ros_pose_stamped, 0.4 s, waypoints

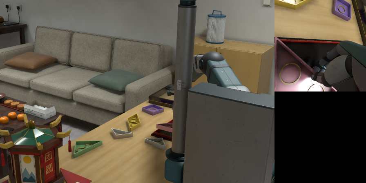R 525 472 62, -28 -29 -91, 64 65 -40, 0, tips 15 39 124, 22 53 126, 4 54 125. Base. Camera -1049 -310 834, 79 52 -33, 55 -83 1
pose: {position: {x: 0.5251, y: 0.4719, z: 0.0622}, orientation: {x: -0.368, y: -0.907, z: 0.192, w: 0.074}}
gripper: {position: 0.0000}
thumb: {thumb_x: 0.0154, thumb_y: 0.0389, thumb_z: 0.1241}
index: {index_x: 0.0216, index_y: 0.0533, index_z: 0.1255}
middle: {middle_x: 0.0045, middle_y: 0.0536, middle_z: 0.1252}
base: {forward: 0.0000, left: 0.0000, turn_left: 0.000}

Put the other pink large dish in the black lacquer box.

pose: {position: {x: 0.5256, y: 0.4747, z: 0.0482}, orientation: {x: -0.367, y: -0.907, z: 0.193, w: 0.075}}
gripper: {position: 0.0002}
thumb: {thumb_x: 0.0164, thumb_y: 0.0574, thumb_z: 0.1169}
index: {index_x: 0.0206, index_y: 0.0433, index_z: 0.1205}
middle: {middle_x: 0.0049, middle_y: 0.0472, middle_z: 0.1224}
base: {forward: 0.0001, left: 0.0000, turn_left: 0.000}
